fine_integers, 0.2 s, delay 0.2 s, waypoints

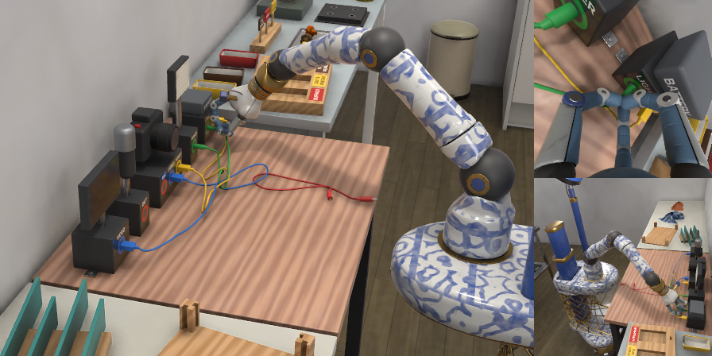R 716 -264 44, 65 -1 -76, 30 -91 27, 0, tips 0 -9 133, 4 3 130, -8 6 134. Base. Camera 134 1695 989, 20 -86 -47, -97 -24 3
71570,-26435,4354,27553,5765,10125,27,0,-944,13300,427,265,13042,-793,599,13410,0,0,0

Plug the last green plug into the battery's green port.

71770,-26354,4292,27572,5771,10059,0,0,-491,12752,127,67,12494,6,-1,12410,20,8,5
